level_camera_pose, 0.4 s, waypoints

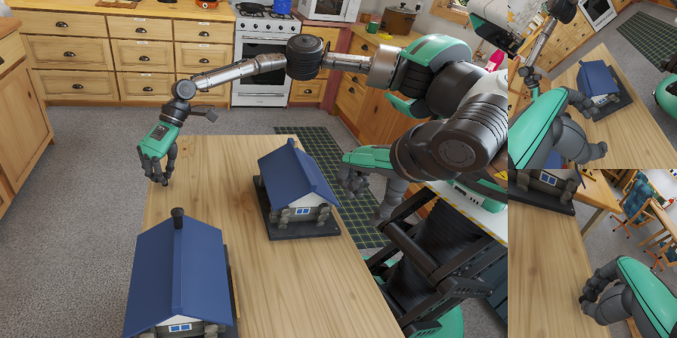R -180 506 608, 0 100 0, -50 0 -86, 7, tips 15 32 124, 24 55 126, 6 54 125, -10 40 66, -22 39 59. L 209 323 359, 0 100 0, 26 0 -97, 46, tips 15 -16 125, 24 -77 126, 7 -78 126, -10 -41 66, -21 -39 60. Base. Camera 1280, 6 60 80, 100 -10 0
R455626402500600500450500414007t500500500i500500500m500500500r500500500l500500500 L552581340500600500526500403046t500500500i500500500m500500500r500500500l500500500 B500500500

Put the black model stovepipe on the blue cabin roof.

R459618402500600500452500412000t501515495i498493498m499493497r500500495l501500496 Lt500501500
